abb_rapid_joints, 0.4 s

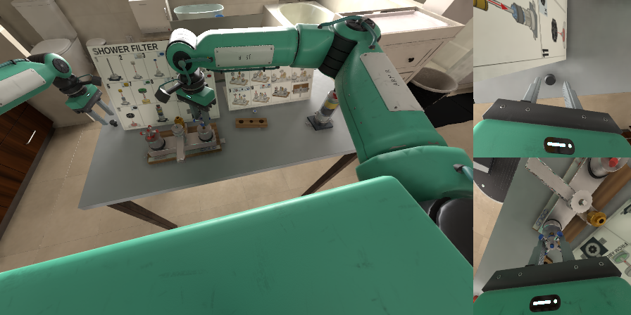R joints 96 18 -92 100 -84 90 -54, 536 5 138, 0 -1 -100, 71 70 -1, 30. L joints 92 43 -102 61 105 -81 91, 730 392 54, -3 -14 -99, -96 26 -1, 46. Torso joints 597. Base. Camera 124 -15 524, 52 -13 -85, -24 -97 0
T_ROB_R: MoveAbsJ [96.5,18.4,-91.6,99.6,-84.1,89.8,-53.5], vmax, fine, tool0;
T_ROB_R: g_MoveTo 29.9;
T_ROB_L: MoveAbsJ [92.4,43.2,-102.3,61.0,105.0,-80.7,90.6], vmax, fine, tool0;
T_ROB_L: g_MoveTo 45.9;
Set_torso [597.2];
Set_base [0.0,0.0,0.0];

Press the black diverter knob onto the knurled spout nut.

T_ROB_R: MoveAbsJ [95.7,18.3,-92.2,99.7,-85.0,89.1,-53.5], vmax, fine, tool0;
T_ROB_R: g_MoveTo 0.0;
Set_base [0.1,0.0,0.0];
